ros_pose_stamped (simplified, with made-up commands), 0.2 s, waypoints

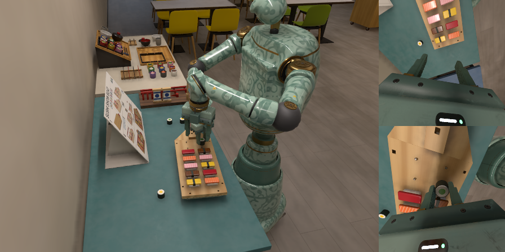R 378 49 857, -1 -1 -100, -93 -36 2, 31. L 480 302 1091, 0 0 -100, -79 62 0, 69. Base. Camera 734 1101 1713, -22 -79 -57, -97 26 1
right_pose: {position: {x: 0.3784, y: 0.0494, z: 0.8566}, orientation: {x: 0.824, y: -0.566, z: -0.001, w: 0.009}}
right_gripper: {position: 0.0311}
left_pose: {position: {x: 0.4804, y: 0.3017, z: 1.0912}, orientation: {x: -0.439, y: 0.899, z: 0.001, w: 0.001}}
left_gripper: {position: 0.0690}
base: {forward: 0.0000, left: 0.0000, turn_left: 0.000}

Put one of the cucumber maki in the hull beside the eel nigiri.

right_pose: {position: {x: 0.3791, y: 0.0491, z: 0.8549}, orientation: {x: 0.824, y: -0.566, z: -0.002, w: 0.007}}
right_gripper: {position: 0.0252}
left_pose: {position: {x: 0.4804, y: 0.3016, z: 1.0912}, orientation: {x: -0.439, y: 0.899, z: 0.001, w: 0.001}}
base: {forward: 0.0000, left: -0.0001, turn_left: 0.000}
